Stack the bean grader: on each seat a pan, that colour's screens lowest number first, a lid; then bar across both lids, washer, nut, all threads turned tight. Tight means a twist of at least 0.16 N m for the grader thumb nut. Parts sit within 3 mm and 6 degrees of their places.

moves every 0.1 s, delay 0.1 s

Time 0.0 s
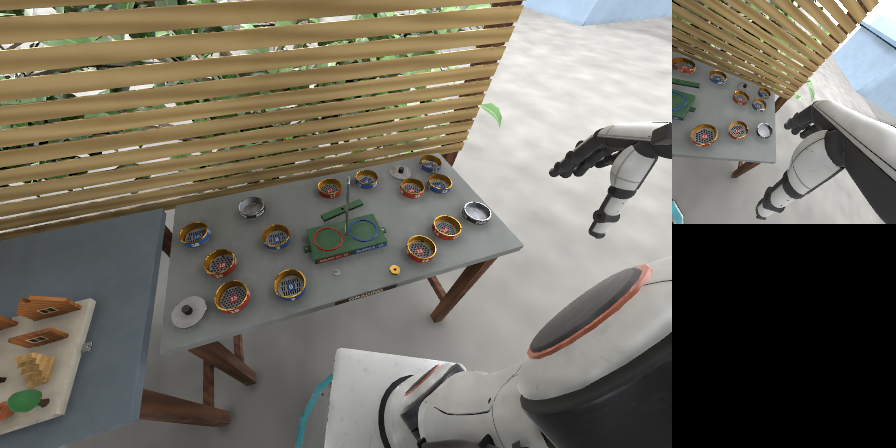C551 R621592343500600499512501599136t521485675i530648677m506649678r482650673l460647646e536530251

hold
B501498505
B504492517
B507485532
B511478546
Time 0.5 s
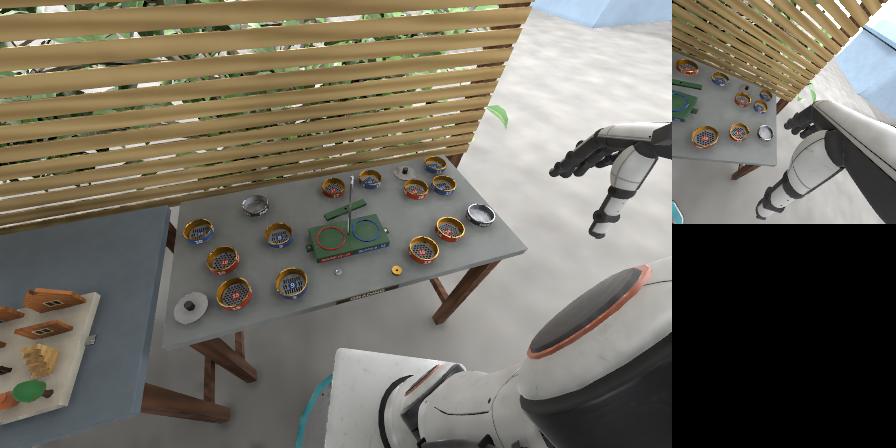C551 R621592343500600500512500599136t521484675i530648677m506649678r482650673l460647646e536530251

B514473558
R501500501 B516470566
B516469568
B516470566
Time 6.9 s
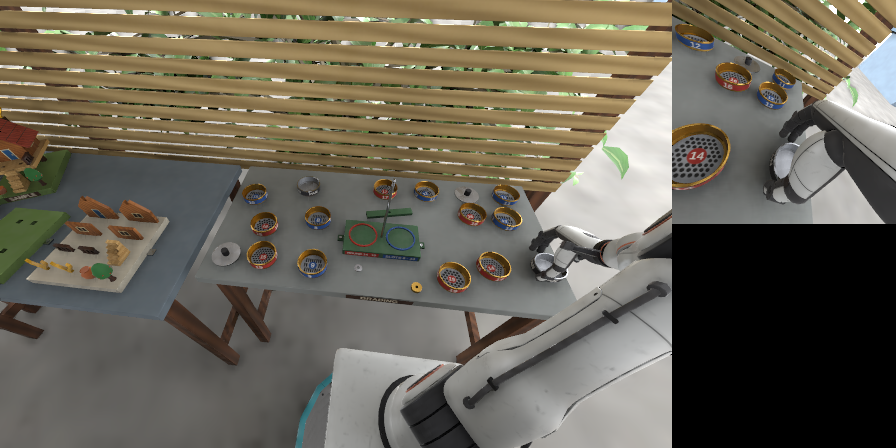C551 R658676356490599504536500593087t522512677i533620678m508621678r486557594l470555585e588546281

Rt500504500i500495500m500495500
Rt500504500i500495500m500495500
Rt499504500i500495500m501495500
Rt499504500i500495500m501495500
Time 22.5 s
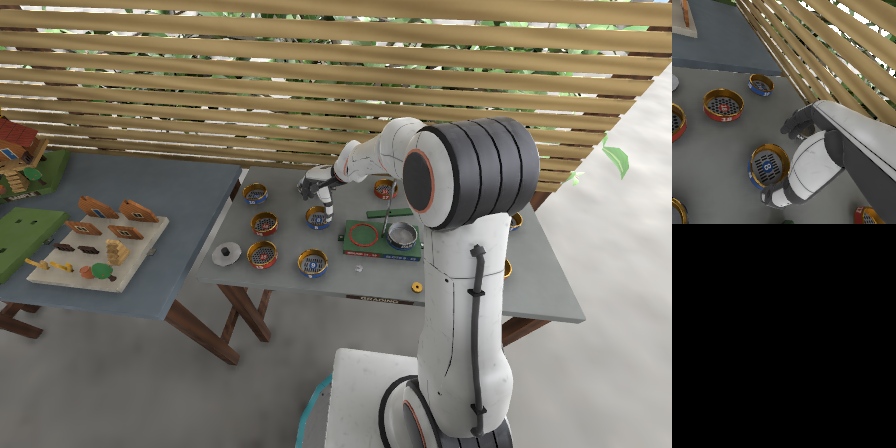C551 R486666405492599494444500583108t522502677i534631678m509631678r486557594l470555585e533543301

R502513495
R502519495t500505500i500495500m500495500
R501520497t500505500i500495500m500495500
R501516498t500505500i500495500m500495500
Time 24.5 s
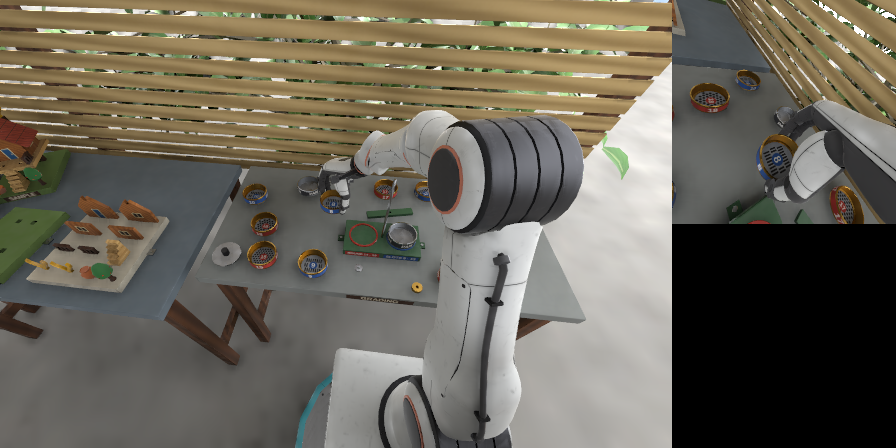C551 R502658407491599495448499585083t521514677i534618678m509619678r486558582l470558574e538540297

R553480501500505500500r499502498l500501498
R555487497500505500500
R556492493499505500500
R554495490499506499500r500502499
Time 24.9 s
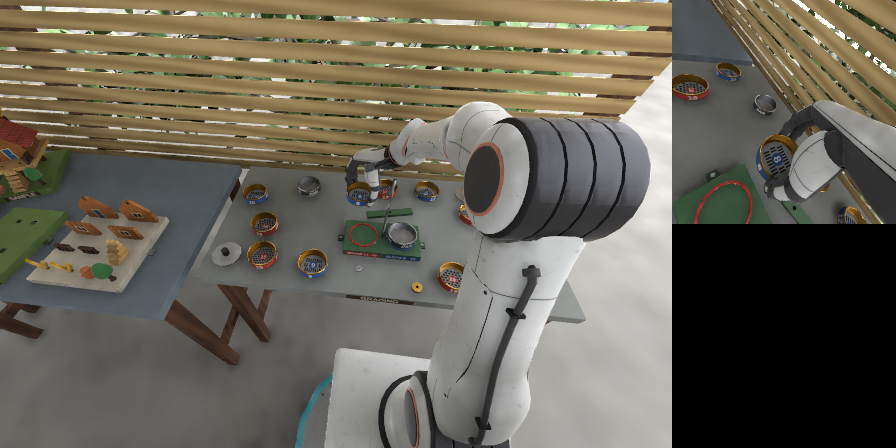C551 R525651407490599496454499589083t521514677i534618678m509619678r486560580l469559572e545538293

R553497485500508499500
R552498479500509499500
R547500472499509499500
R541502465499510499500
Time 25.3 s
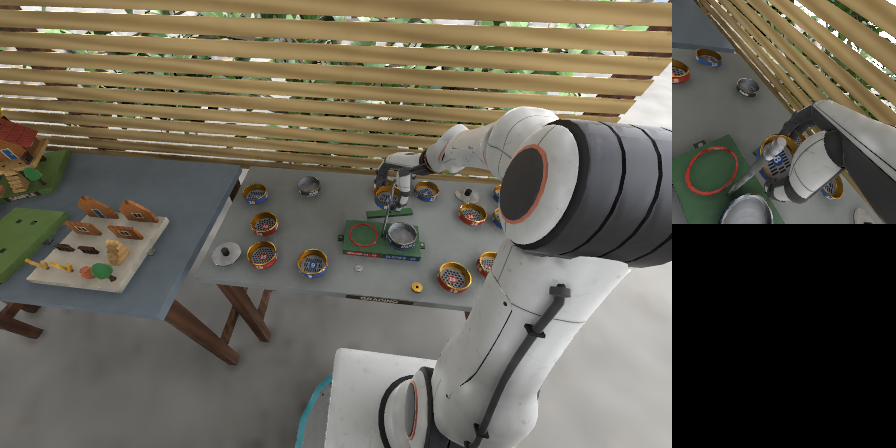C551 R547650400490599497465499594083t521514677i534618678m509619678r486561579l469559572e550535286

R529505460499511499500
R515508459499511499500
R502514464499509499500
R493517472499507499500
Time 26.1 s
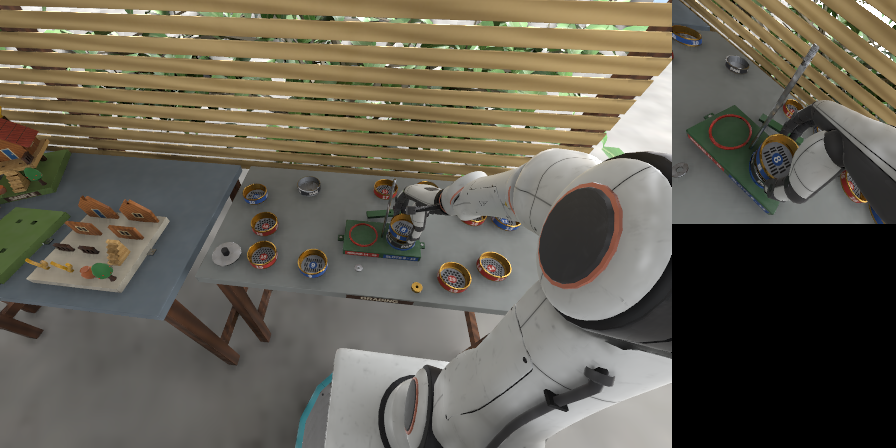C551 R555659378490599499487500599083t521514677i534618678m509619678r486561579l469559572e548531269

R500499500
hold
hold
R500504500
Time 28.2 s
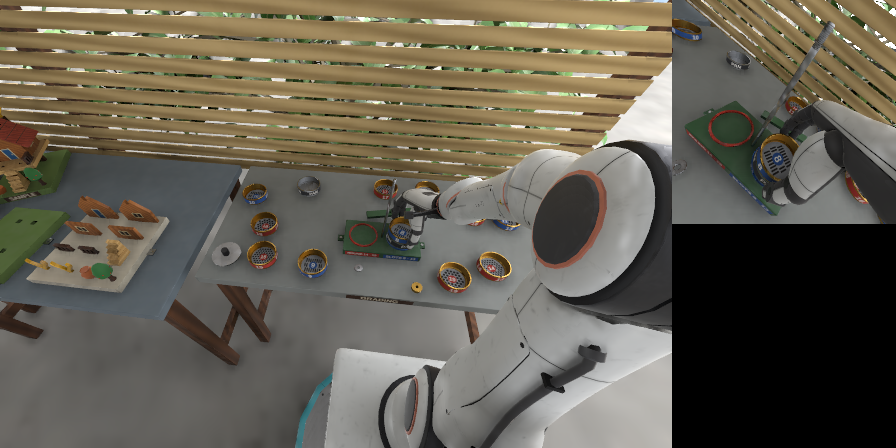C551 R555663378490599498486500599103t521504677i534628678m509629678r486560581l468558574e549531273

R501482497r500496506l501498508
R503477492500499500500r500497505
R505477479500497500500r500498504l500501504
R508483463500495500500r500500503l501500503
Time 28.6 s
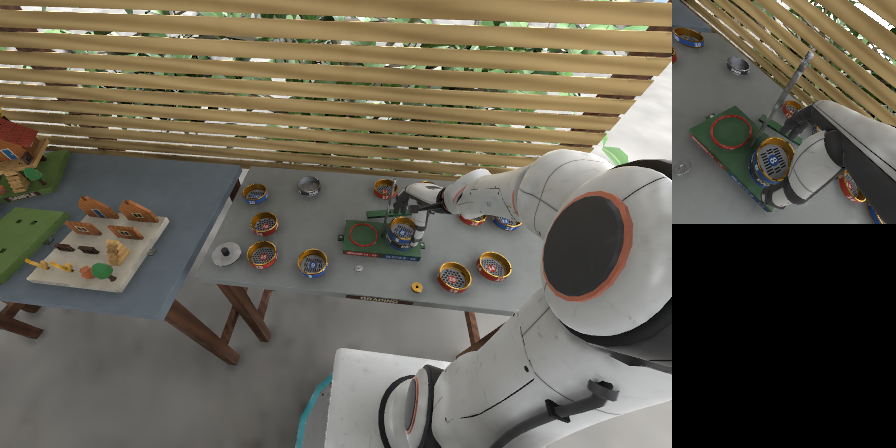C551 R556655376490599499485500599108t521502677i534631678m509631678r486555590l469556582e547530267

R506490453499492500500r500501502
R500495449499489500500r500501502
R490499454499487500500r500501502
R479501463498484500500
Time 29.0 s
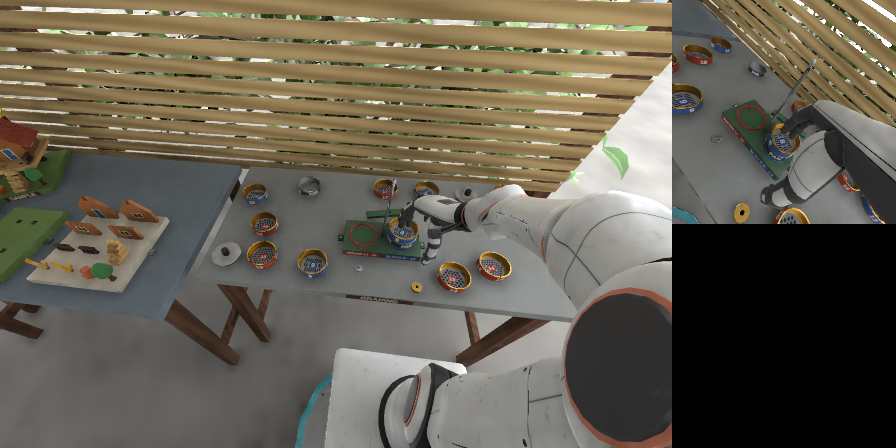C551 R556651356490600499473498596108t521501677i534631678m509631678r486556593l470556585e541530251

R467503475498482500500
R457505487498481501500
R450507496498483501500
R447509503499487501500
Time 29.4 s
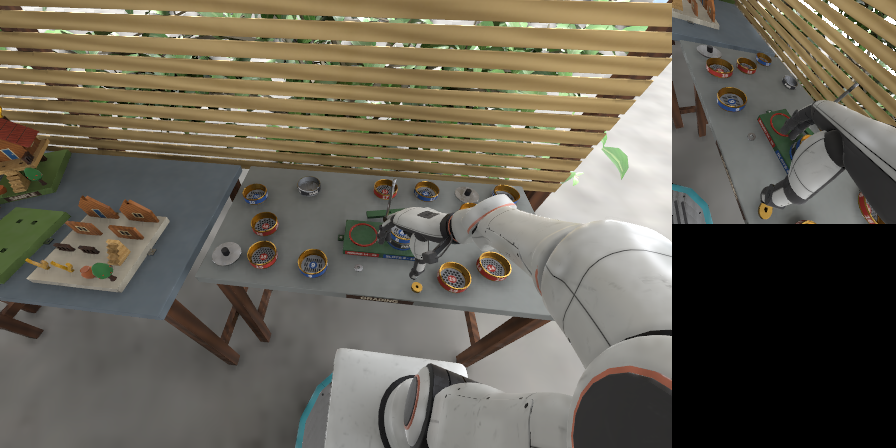C551 R541652347492600495449500586108t521501677i534631678m509631678r486557594l470556585e539530244

R445510507499490501500
R446510508500494502500
R447511509501496502500
R448512510
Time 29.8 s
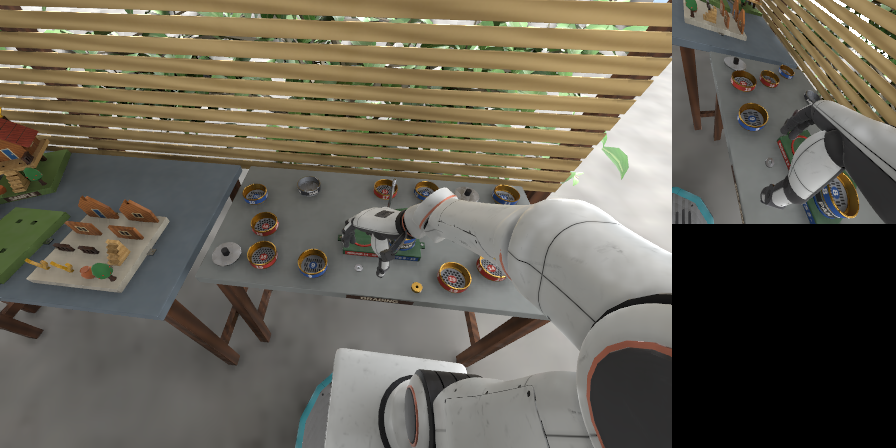C551 R518657350493600493438501579108t521501677i534631678m509631678r486557594l470556585e543530249

R448512511501499502500
R448512511
R452511511
R457510509
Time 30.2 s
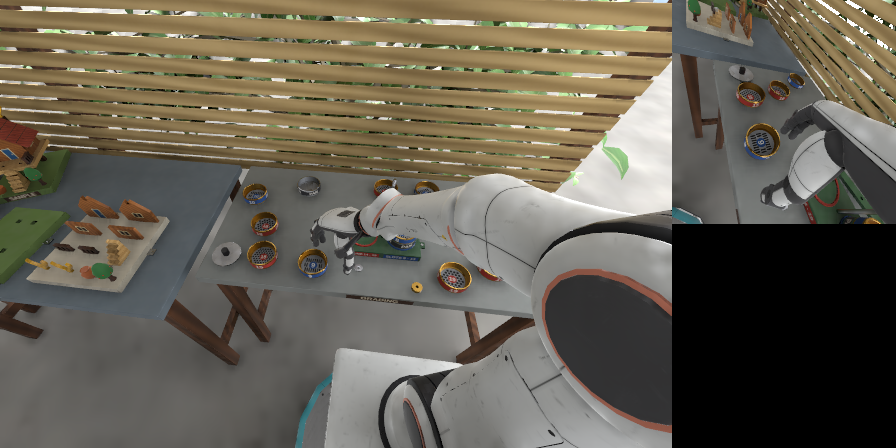C551 R496663355493600493437501578108t521502677i534631678m509631678r486557594l470556585e543530260

R466507507
R478504505
R489501502
hold
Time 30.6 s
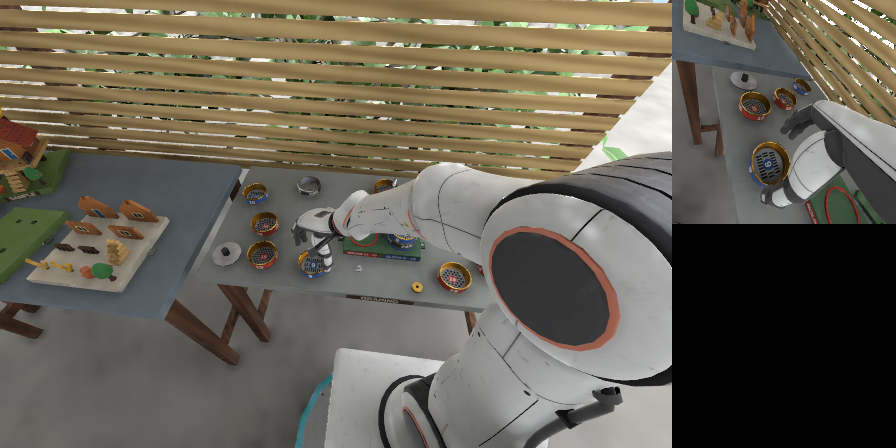C551 R484666358493600493437501578108t521502677i534631678m509631678r486557594l470556585e539531269

R499498500
hold
hold
hold
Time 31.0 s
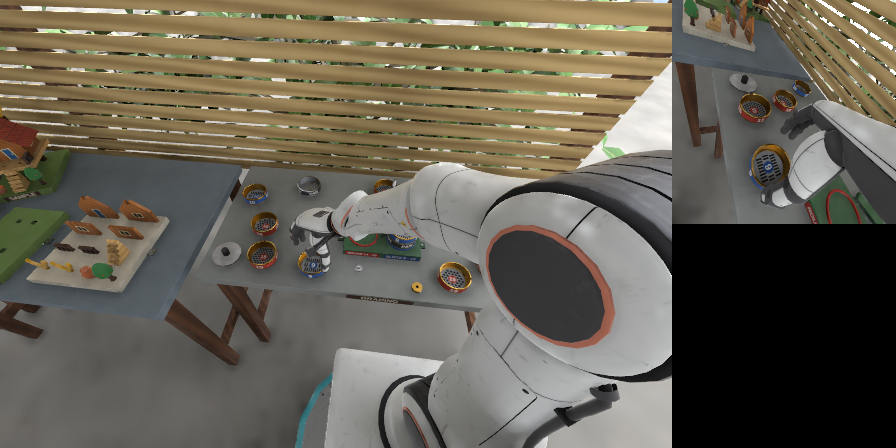C551 R483666358492599494437500578108t521502677i534631678m509631678r486557594l470556585e539531269

R501507498t500502500i500497500m500497500
R501514497t500504500i500495500m500495500
R501520497t500504500i500495500m500495500
R501521498t500504500i500495500m500495500
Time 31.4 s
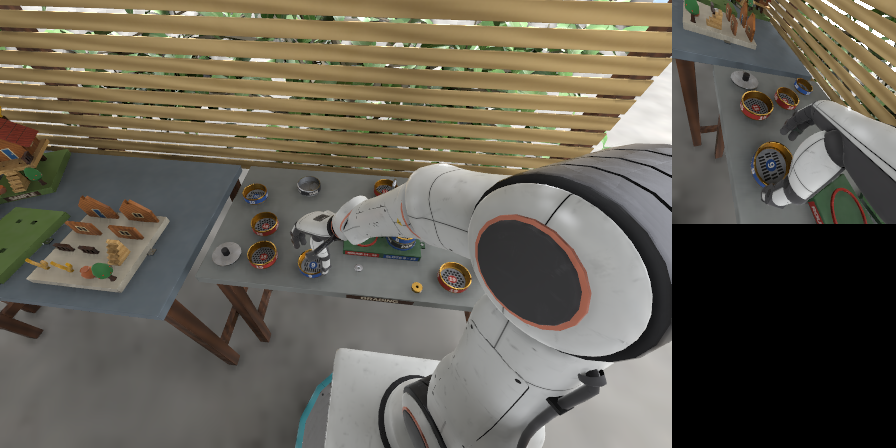C551 R483670357492599494437500578102t522504677i534627678m509627678r486557594l470556585e538531271

R501518498t500504500i500495500m500495500
R501510499t500504500i500495500m500495500
R501504499t500504500i500495500m500495500
Rt500504500i500495500m500495500
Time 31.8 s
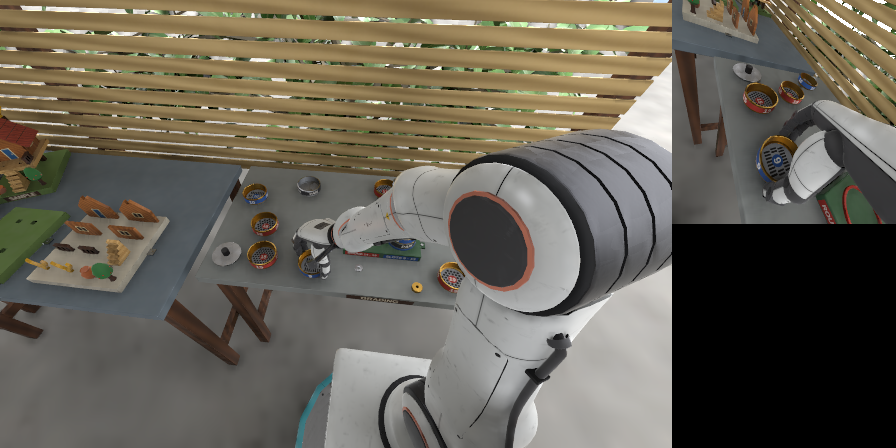C551 R483677357492599493437500578091t522509677i534621678m509621678r486557594l470556585e536533277

Rt500504500i500495500m500495500
R501499500t500499500i500495500m501500500
Rt500506500i500498500m500498499r500501499
Rt500517500i499494500m500493499r500501497l500500497
R501498499t501529498i499489499m499488498r500500496l501500496
R501493499t502529498i499487499m500487498r500500496
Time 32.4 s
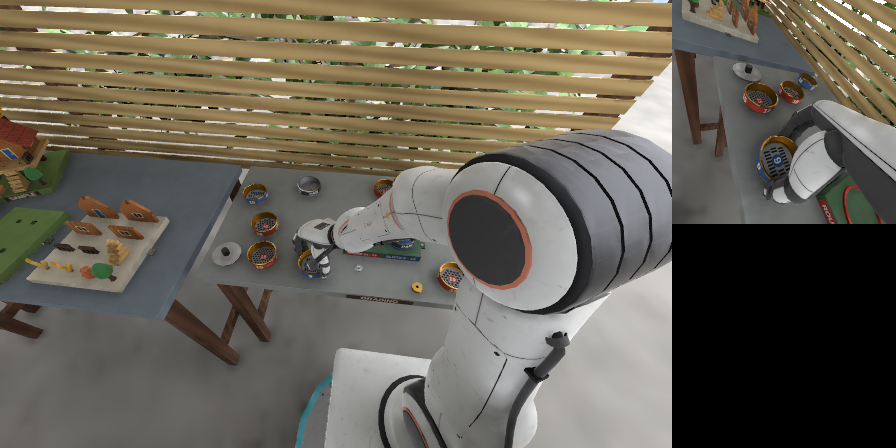C551 R483677357492599494437500578085t521511677i534617678m509618678r486557593l470556584e536533278

R502487499t502529497i499485499m500485497r499500496l501501496
R507480498500501500500m500484497r499500496
R515476496r500501496l501501497
R528474493500502500500r500501496l500501497
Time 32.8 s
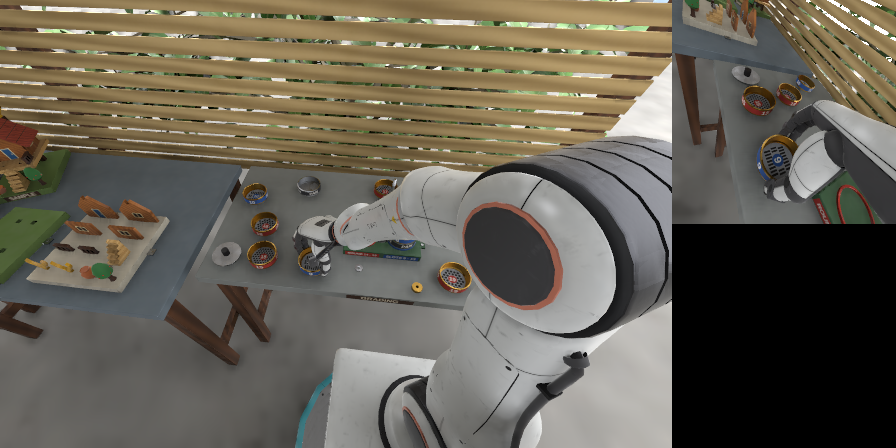C551 R484672356492599494437500578083t521512677i534617678m509618678r486557587l470557579e538531273

R540475491499504500500
R548476489499504500500r500501496l500501497
R550479490499504499500
R552481491499504499500r500501497l500501497
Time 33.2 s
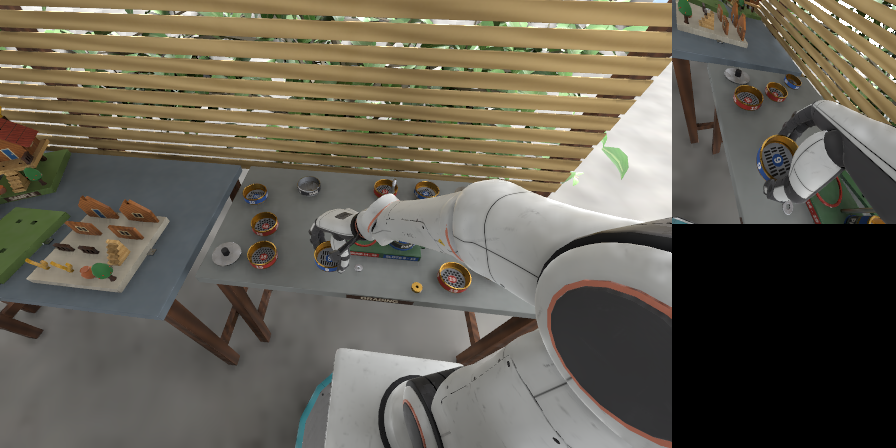C551 R499661353491599495441499581083t521512677i534617678m509618678r486558583l469558575e543529257

R552483492499504499500r499502498
R553483492499505499500
R554484492499506499500
R554486494498509499500r500502499
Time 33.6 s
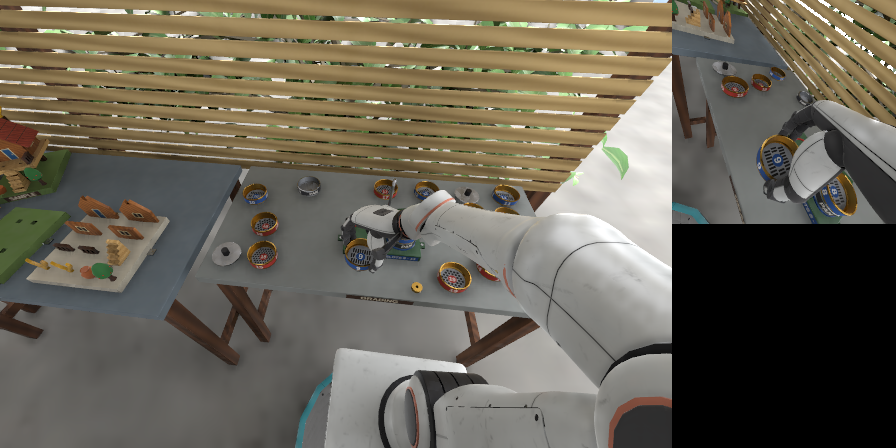C551 R521653350490599496447498585083t521512677i534617678m509618678r486560580l469559573e542530243

R553488496498511498500
R551489502498514498500
R546492511499516499500
R539495526499516499500
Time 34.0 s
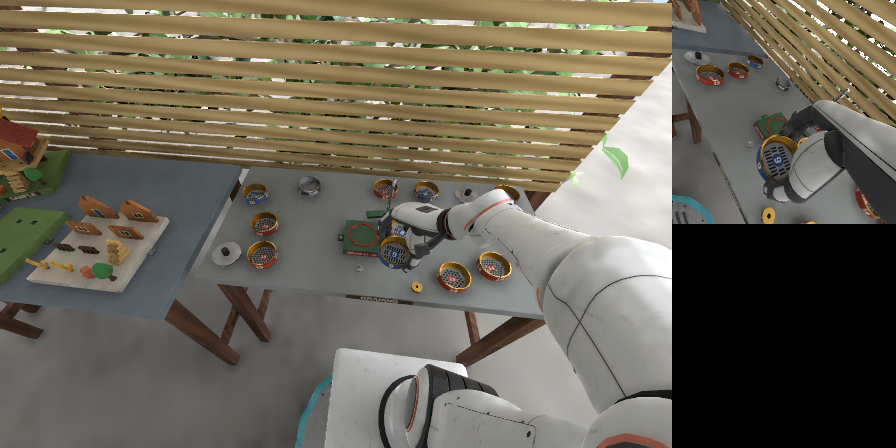C551 R544647349489599497462499592083t521512677i534617678m509618678r486561579l469559572e537531239

R529497539499515498500
R516500547499511498500
R505503551501508499500
R497509543501504499500
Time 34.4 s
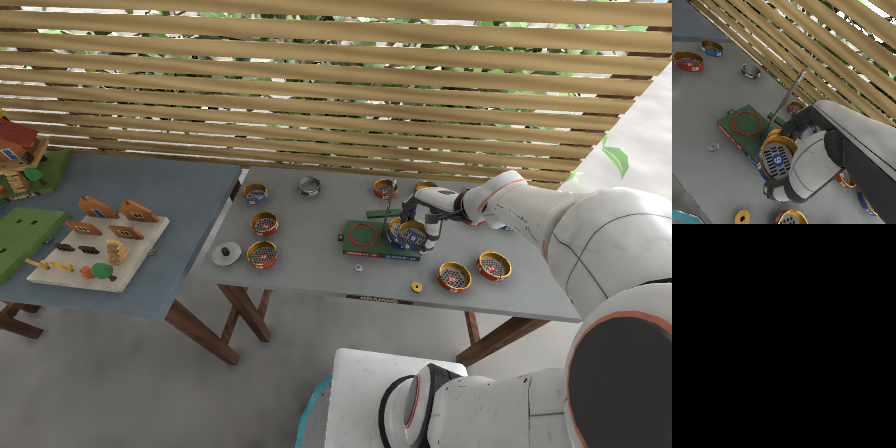C551 R556646364489599497482501598083t521512677i534617678m509617678r486561579l469559572e542530251

R494512532
R495513518
R498511506
R499506501
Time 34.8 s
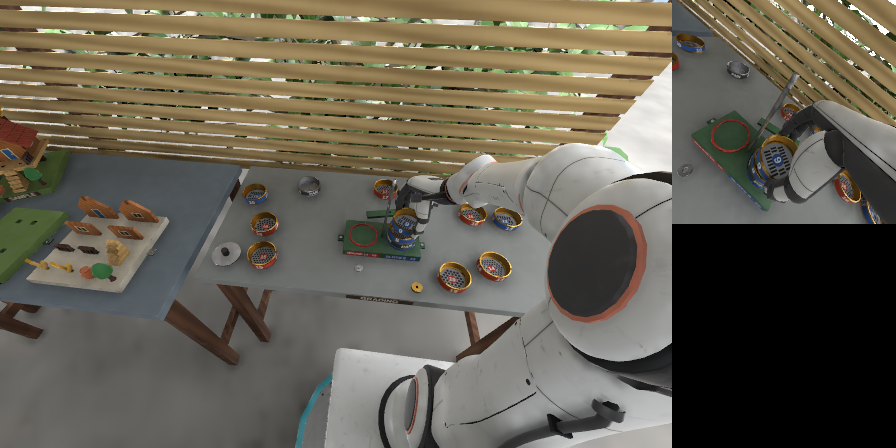C551 R555651378489599497486502599083t521512677i534617678m509617678r486561579l469559572e546530265

hold
hold
hold
hold
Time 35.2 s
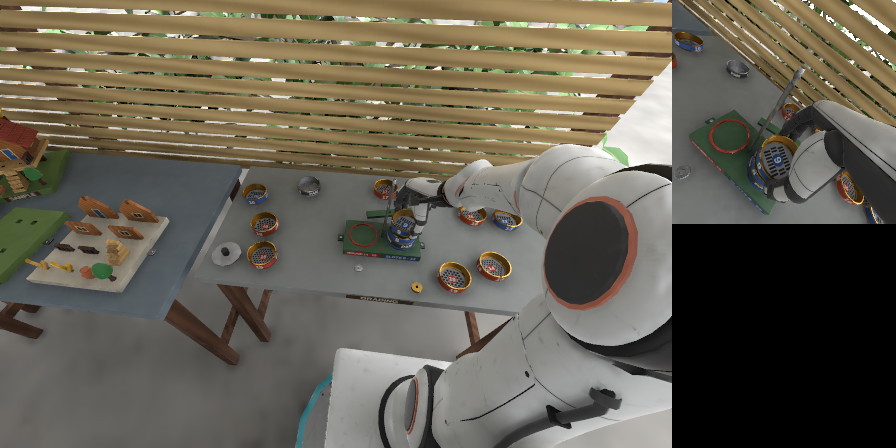C551 R555653378490599498486500599083t521512677i534617678m509617678r486561579l469559572e547530266

hold
R500500500
hold
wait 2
R499504500
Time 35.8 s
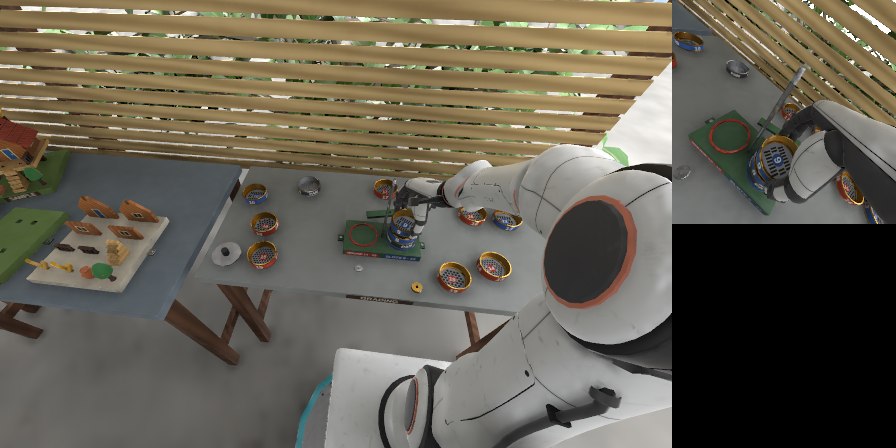C551 R555653378490599498486500599083t521512677i534617678m509617678r486561579l469559572e547530266

R499509500
R500510500
R500506500
R500503499
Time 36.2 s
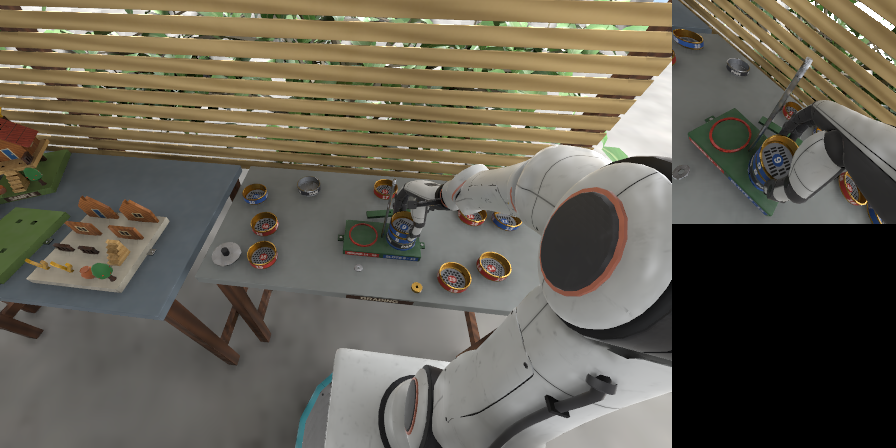C551 R554656379490599498486500599083t521512677i534617678m509617678r486561579l469559572e547531268

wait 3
Rt501515499i499493499m500493499
R500501499t500501500i500499500m500499500
Rt500499500i500501500m500501500
Rt500499500i500502500m500502500
Rt500499500i500503500m500502500
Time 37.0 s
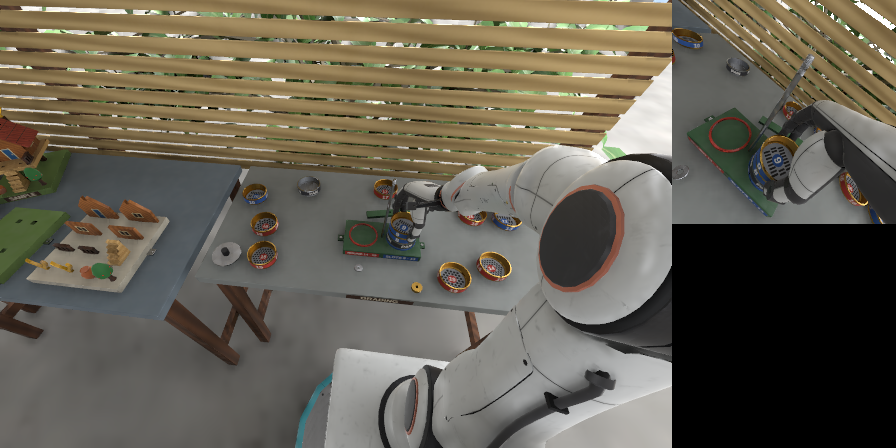C551 R554657379490599498486500599086t521510677i534617678m509618678r486561579l469559572e547531269

Rt500498500i500503500m500503500
Rt500492500i500510500m500510500r500497504l500500503
R500495499t500491500i500511500m500511500r500496505l500499505
R500489499t500495500m500508500r500497510l501496506
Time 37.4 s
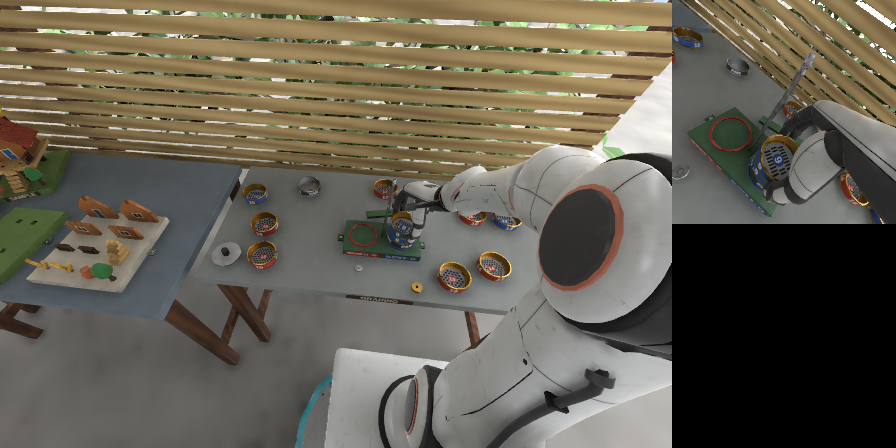C551 R554657379490599498486500599094t521507677i534623678m509623678r486561580l469559573e547531269

R500481502l501498507
R499474506500498500500r500499505l500500504
R495474516500494500500r500500503l500501504
R490483530500490500500r500500503
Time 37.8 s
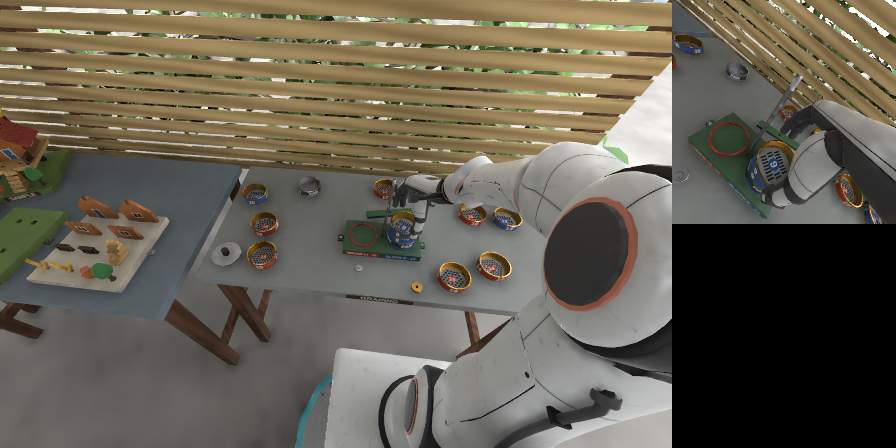C551 R554650380490599498485500599107t521502677i534631678m509631678r486557590l469556581e546530266

R484492541500487500500r500500503
R479499546500485500500l501499501
R471503545501486501500l501499501
R465506539501490501500
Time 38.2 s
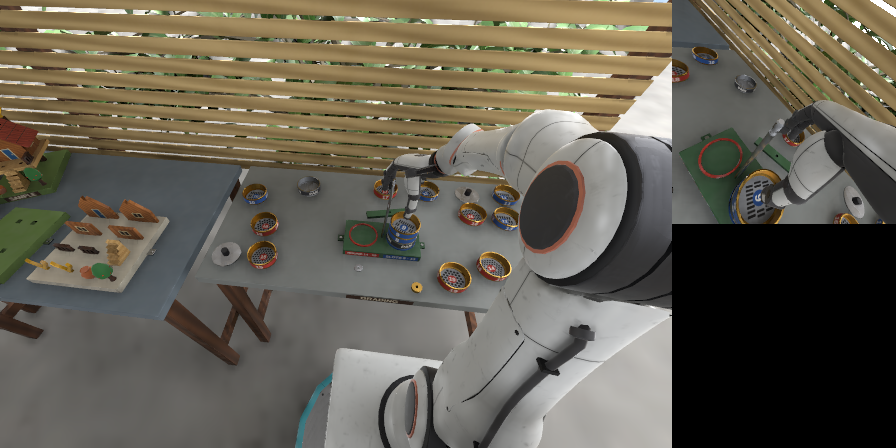C551 R548645396491599496467501594107t521502677i534631678m509631678r486557593l469556584e549533280

R458507530501494501500
R452507522
R449507517502501501500
R447507514
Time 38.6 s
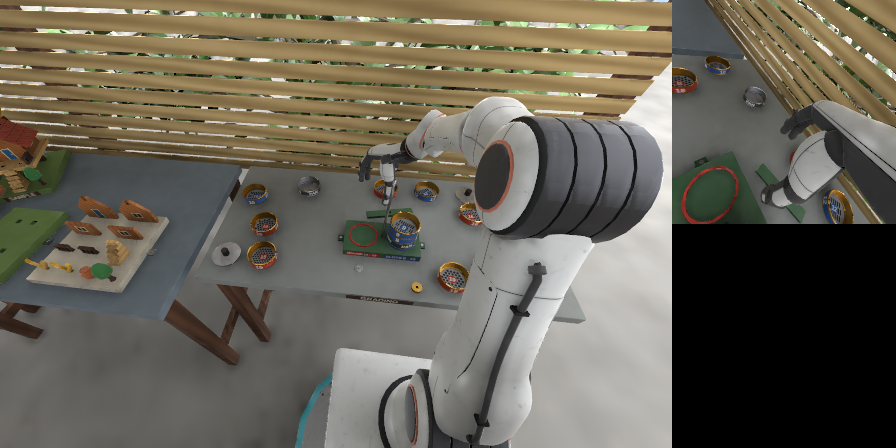C551 R530649410491599494457502590107t521502677i534631678m509631678r486557594l470556584e547538294

R447507513502502500500
R448507512502503500500
R447507512
R447507512501502501500
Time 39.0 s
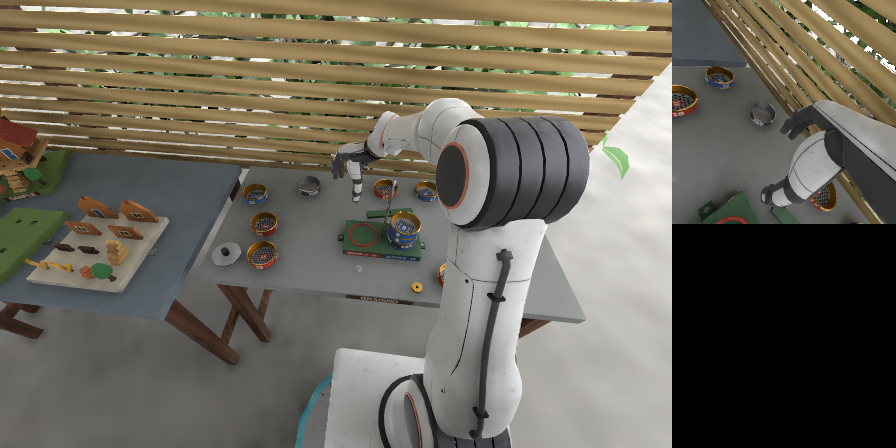C551 R508652417492600495459501591107t521502677i534631678m509631678r486557594l470556584e540541299

R448507511501502501500
R448507511501502501500
R447508511501502501500
R447508511502502501500
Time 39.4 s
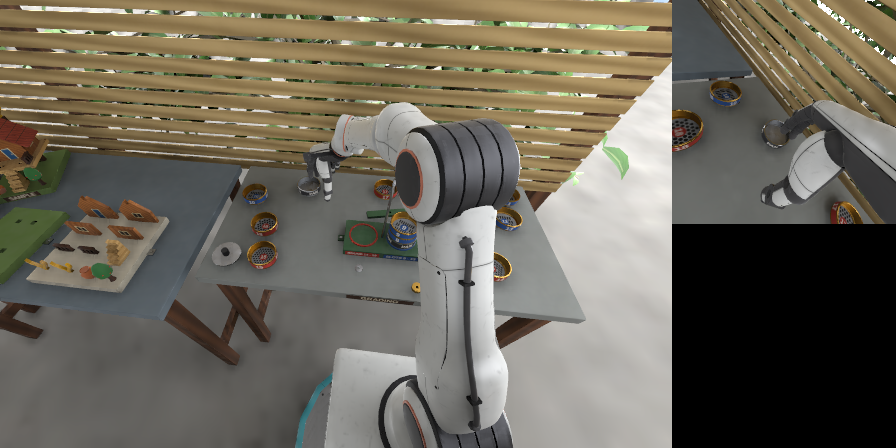C551 R485656422491599495462502592107t521502677i534631678m509631678r486557594l470556584e531547306

R448507511502502501500
R447506511
R447507511501502501500
R448508511
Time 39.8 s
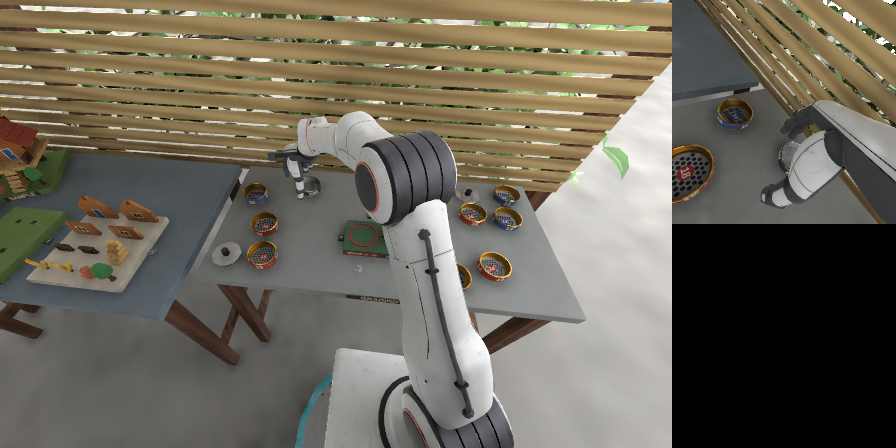C551 R462660428491600495464501593107t521502677i534631678m509631678r486557594l470556584e521555313

R447508511
R447507511501501501500
R451506510501502501500
R458506509
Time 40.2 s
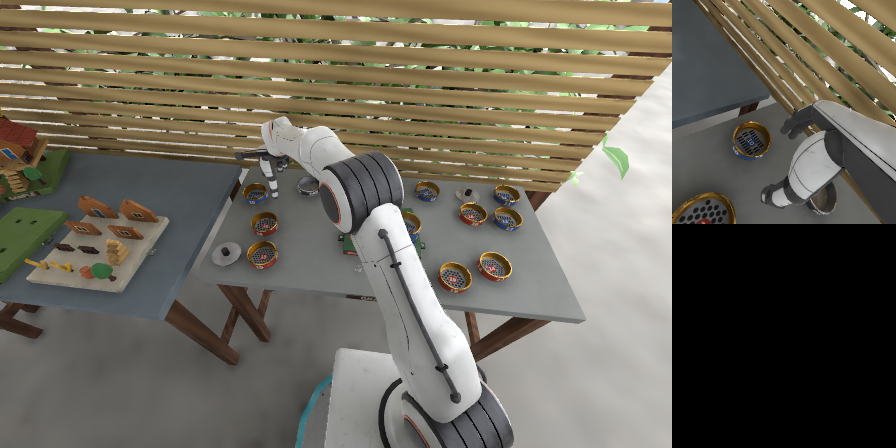C551 R439664433492600495466502594107t521502677i534631678m509631678r486557594l470556584e509568320

R468504506502501502500
R479502504
R489500502
hold
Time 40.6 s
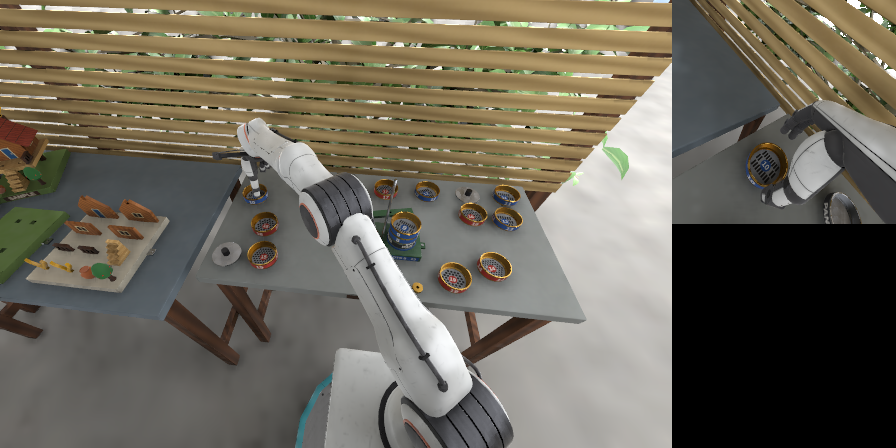C551 R425666436491599496467501594107t521502677i534631678m509631678r486557594l470556584e501580323

hold
hold
hold
hold
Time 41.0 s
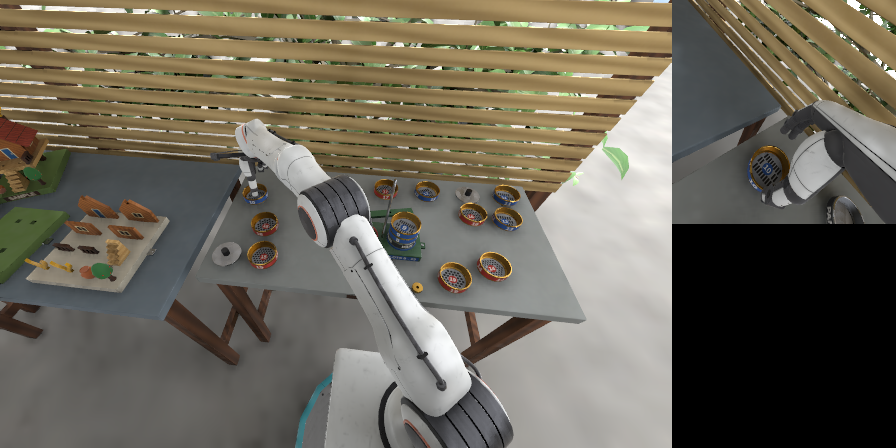C551 R423666436490599497467500594107t521502677i534631678m509631678r486557594l470556584e501581323

hold
hold
R501498498
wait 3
R501506497t500504500i499495500m500495500
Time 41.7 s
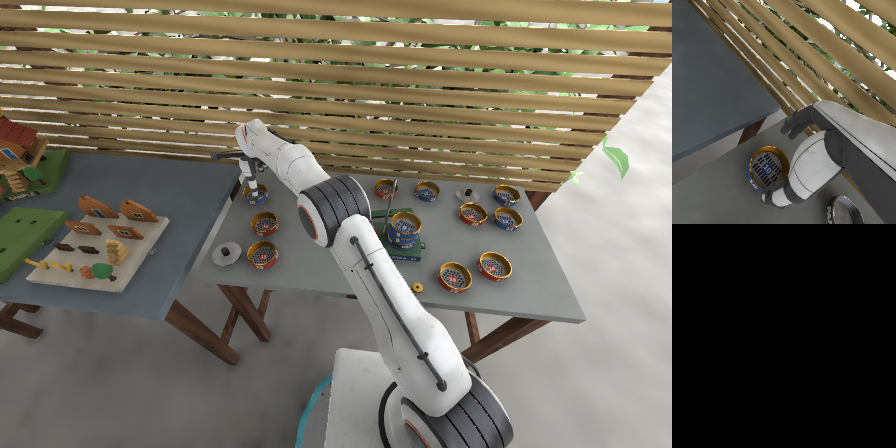C551 R423666436490599497467500594107t521502677i534631678m509631678r486557594l470556584e501581323

R501513494
R501520493t500504500i500495500m500495500
R501520495t500504500i500495500m500495500
R501517497t500504500i500495500m500495500
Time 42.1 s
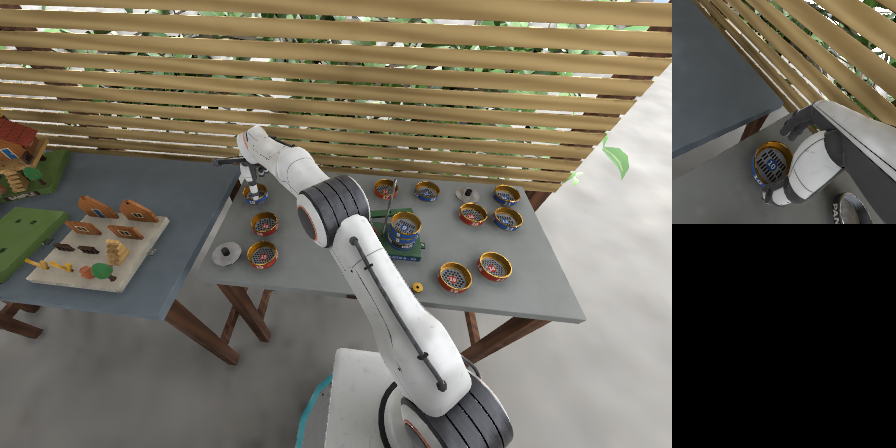C551 R423671435490599497467500594099t521505677i533626678m509626678r486557594l470556584e501581323

R501511499t500504500i500495500m500495500
R501504499t500504500i500495500m500495500
Rt500504500i500495500m500495500
Rt500499500i500495500m500495500
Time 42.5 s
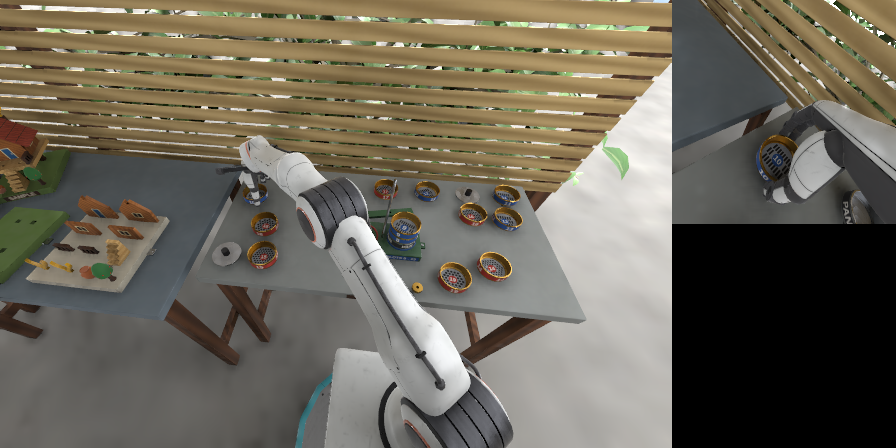C551 R423678434490599497467500594089t522510677i534620678m509620678r486557594l470556584e500582324

Rt500505500i500498500m500498500
Rt500517500i500494500m500494499r500501497l500500497
Rt501528498i499490499m500490498r500500496l501500496
R501497499t501530497i499487499m500488497r500500496l501501496
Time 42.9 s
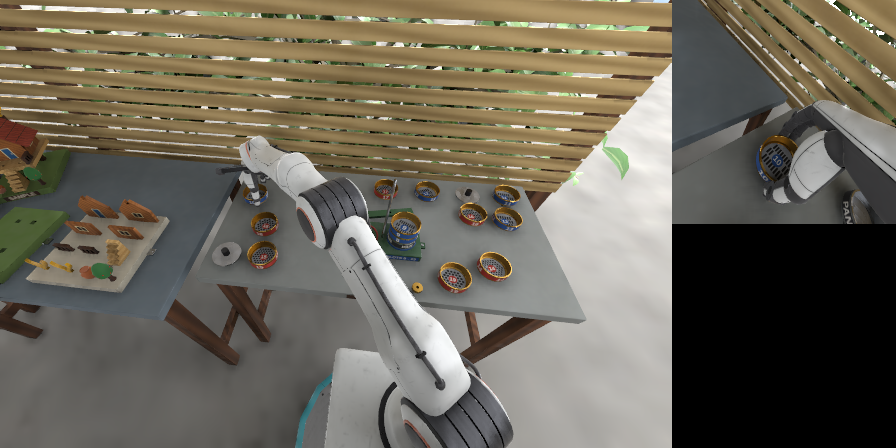C551 R423677434490599497467500594086t521511677i534617678m509618678r486557593l470556584e500582324

R501492499t502529497i499485499m500485497r500500496l501501496
R503484499t502529497r500500496
R511474497500502500500r500501496l501501497
R522468495500503500500r499501496l500501497
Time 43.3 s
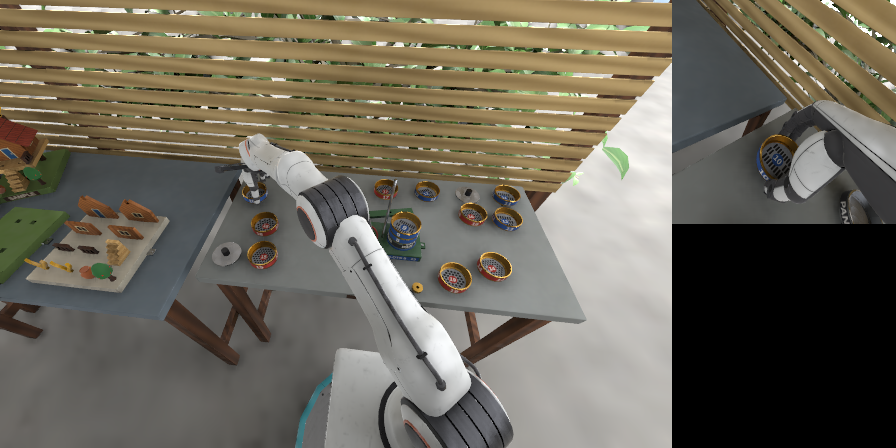C551 R424675434490599497467500594083t521513677i534617678m509618678r486557587l470557578e501581323

R535469492500504500500
R544474490499504499500r499501496l500501497
R550478489499505499500
R550481489499505500500r500501497l500501497
